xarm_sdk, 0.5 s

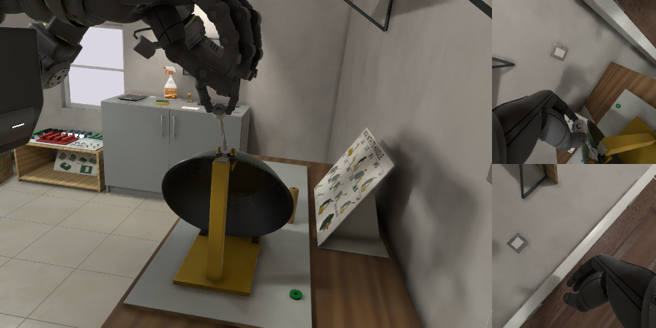R 603 -281 508, 63 0 -78, 78 0 63, 10, tips 13 28 104, 17 51 106, 3 51 105, -10 51 102, -23 53 92. L 530 30 420, -1 41 -91, -100 -4 0, 10, tips 13 -22 105, 13 -53 106, 6 -37 56, -8 -35 50, -18 -34 45. Base. Camera 654 -575 538, -11 94 -33, 99 15 8
right.set_servo_cartesian([602.8, -281.2, 508.4, 141.0, 0.0, 90.0])
right.set_gripper_position(110)
right.move_thumb(12.6, 28.0, 104.2)
right.move_index(17.4, 50.9, 105.6)
right.move_middle(3.0, 51.2, 104.9)
right.move_ring(-10.1, 51.2, 102.4)
right.move_little(-23.4, 52.7, 91.7)
left.set_servo_cartesian([530.4, 29.9, 419.5, -179.9, 23.9, -87.7])
left.set_gripper_position(108)
left.move_thumb(13.1, -21.9, 104.8)
left.move_index(13.1, -52.9, 106.0)
left.move_middle(5.8, -36.7, 56.5)
left.move_ring(-8.1, -34.9, 50.2)
left.move_little(-17.7, -33.8, 45.4)
base.move(0.0, 0.0, 0.0)

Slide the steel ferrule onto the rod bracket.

right.set_servo_cartesian([602.8, -281.4, 508.3, 141.0, 0.1, 89.9])
right.set_gripper_position(107)
right.move_thumb(12.6, 27.8, 104.3)
right.move_index(17.4, 51.3, 105.6)
right.move_middle(3.0, 51.3, 104.8)
right.move_ring(-10.1, 50.7, 102.4)
right.move_little(-23.3, 53.1, 91.7)
left.set_servo_cartesian([529.6, 48.8, 401.5, -179.9, 23.9, -87.7])
left.set_gripper_position(0)
left.move_thumb(13.3, -27.3, 103.7)
left.move_index(13.8, -47.0, 104.6)
left.move_middle(5.8, -36.9, 56.0)
left.move_ring(-8.2, -34.9, 49.8)
left.move_little(-17.3, -33.8, 45.4)
base.move(-0.1, -0.2, 0.0)
